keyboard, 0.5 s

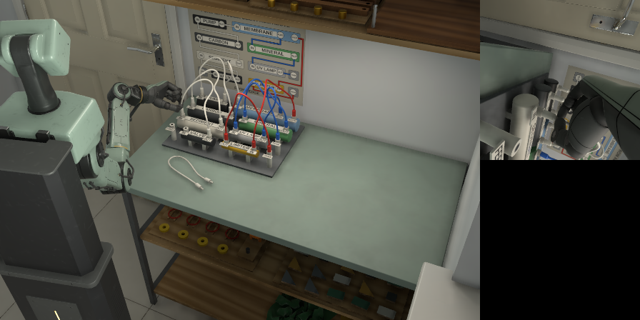R -261 1131 1658, 89 44 -11, 11 3 99, 0, tips 23 46 129, 26 62 129, 8 54 76, -13 51 67. Base. Camera 1249, -3 65 76, 100 4 0

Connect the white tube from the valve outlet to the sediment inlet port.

> z15 thumb -4 -38 17 index -6 38 16 middle 0 -2 10 ring 0 -2 12
